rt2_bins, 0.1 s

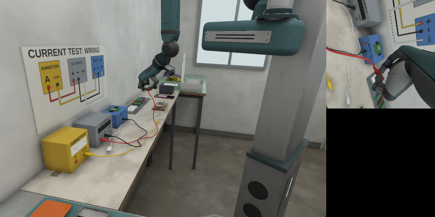R 481 113 183, 30 -37 -88, 59 79 -13, 1, tips 18 35 106, 19 56 108, 7 45 63. Base. Camera -238 698 412, 68 -65 -33, -68 -73 4

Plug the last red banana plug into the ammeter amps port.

0 119 143 134 125 128 142 255 128 128 128 128 128 128 128 128 128 128 128 128
